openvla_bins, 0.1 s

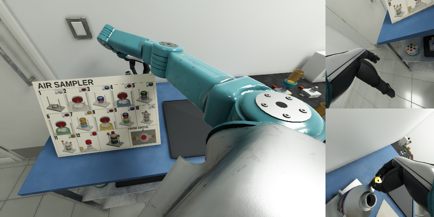R -118 -179 673, 0 70 72, 94 -25 24, 20, tips 14 29 125, 21 64 125, 4 64 125. L -353 367 296, 5 72 69, 79 39 -46, 96, tips 15 12 123, 21 -106 124, 4 -106 125. Base. Head -53 46. Camera 1361, 0 -70 -72

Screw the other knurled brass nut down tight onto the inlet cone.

128 128 128 128 113 112 57 128 128 128 128 128 128 128 129 128 128 128 128 128 128 128 255 128 128 128 128 128 128 128 128 128 128 128 128 128 128
